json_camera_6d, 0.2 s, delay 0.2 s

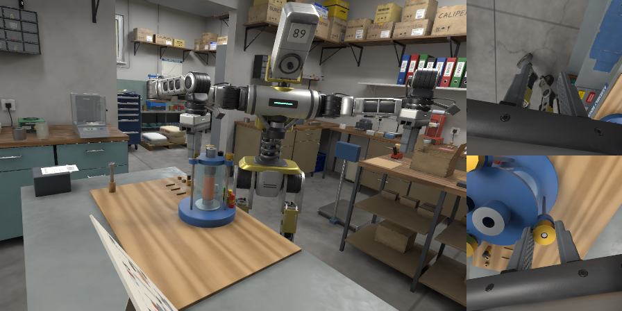R -121 -9 827, -9 96 26, -33 22 -92, 29. L 543 -23 837, -9 96 27, -81 9 -59, 37. Base. Camera 1301, 9 -96 -26
{"right": {"position": [-0.121, -0.009, 0.827], "rotation": [0.939, 0.166, -0.300, -0.332, 0.217, -0.918], "gripper": 0.029}, "left": {"position": [0.543, -0.023, 0.837], "rotation": [0.587, 0.264, -0.766, -0.805, 0.090, -0.586], "gripper": 0.037}, "base": [0.000, 0.000, 0.000]}

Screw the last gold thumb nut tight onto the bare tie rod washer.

{"right": {"position": [-0.121, -0.009, 0.827], "rotation": [0.903, 0.186, -0.388, -0.421, 0.200, -0.884], "gripper": 0.019}, "left": {"position": [0.544, -0.023, 0.837], "rotation": [0.587, 0.264, -0.766, -0.805, 0.089, -0.586], "gripper": 0.037}, "base": [0.000, 0.000, 0.000]}
